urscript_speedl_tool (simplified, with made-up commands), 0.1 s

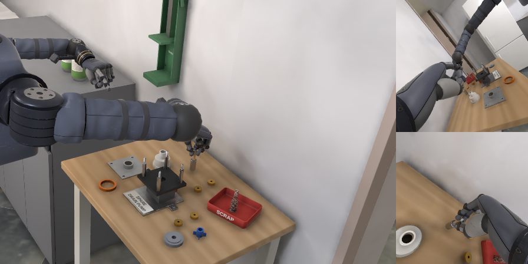R 95 876 1389, 4 100 3, 79 -5 61, 3, tips 16 37 125, 24 55 125, 6 56 126, -9 40 61, -21 40 56. L -231 758 1515, 43 77 -47, -52 64 57, 0, tips 32 -78 95, 29 -109 121, 6 -40 64, -10 -38 59, -22 -37 55. Camera 958, 6 50 86, 99 -12 0

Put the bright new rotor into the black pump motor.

right: speedl(in_tool([0.001, 0.001, -0.077, 0.00, 0.00, 0.00]), a=5)
right: rq_move(255)
right: set_thumb([0.000, 0.000, 0.000])
right: set_index([0.000, 0.000, 0.000])
right: set_middle([0.000, 0.000, 0.000])
right: set_ring([0.000, 0.000, 0.000])
right: set_little([0.000, 0.000, 0.000])
left: speedl(in_tool([0.000, 0.000, 0.000, 0.00, 0.00, 0.00]), a=5)
left: rq_move(255)
left: set_thumb([0.000, 0.000, 0.000])
left: set_index([0.000, 0.000, 0.000])
left: set_middle([0.000, 0.000, 0.000])
left: set_ring([0.000, 0.000, 0.000])
left: set_little([0.000, 0.000, 0.000])
